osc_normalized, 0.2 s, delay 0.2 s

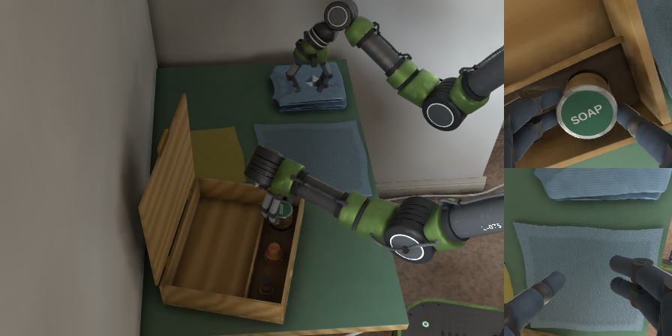R 593 -415 171, 0 0 -100, -94 -35 0, 41, tips 0 -30 146, 12 29 147, -12 29 147. L 606 -53 80, 2 -1 -100, -49 -87 0, 47, tips 0 33 145, 12 -31 147, -12 -32 147. Base. Camera 469 928 1349, 14 -65 -75, -98 -19 -1

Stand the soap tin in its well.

[0.000, 0.000, 0.000, 0.000, 0.000, 0.000, 0.34, 0.000, 0.000, 0.000, 0.000, 0.000, 0.000, 0.000, 0.000, 0.000, 0.001, -0.001, -0.031, 0.000, 0.000, 0.000, 0.48, 0.000, 0.000, 0.000, 0.000, 0.000, 0.000, 0.000, 0.000, 0.000, 0.000, 0.000, 0.000]
